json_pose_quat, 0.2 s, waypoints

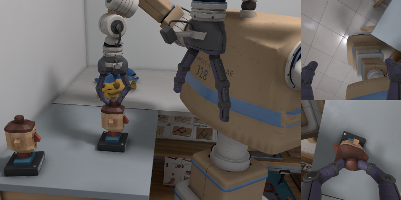R 320 -226 946, 0 0 -100, 97 -24 0, 20, tips 0 -18 146, 0 19 146. L 298 178 1098, 0 0 -100, 0 -100 0, 126, tips 0 75 146, 0 -74 147. Base. Camera 623 589 1299, -44 -82 -37, -89 46 4
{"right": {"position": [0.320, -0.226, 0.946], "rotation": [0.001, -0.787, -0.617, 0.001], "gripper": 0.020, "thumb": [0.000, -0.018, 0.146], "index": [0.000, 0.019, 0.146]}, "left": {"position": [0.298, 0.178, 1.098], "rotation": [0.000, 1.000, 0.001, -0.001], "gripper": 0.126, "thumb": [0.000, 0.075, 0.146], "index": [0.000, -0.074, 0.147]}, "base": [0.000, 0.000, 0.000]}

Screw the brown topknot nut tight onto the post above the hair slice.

{"right": {"position": [0.321, -0.226, 0.946], "rotation": [0.001, -0.787, -0.616, 0.001], "gripper": 0.004, "thumb": [0.000, -0.003, 0.140], "index": [0.000, -0.006, 0.136]}, "left": {"rotation": [0.001, 1.000, 0.001, 0.000]}}
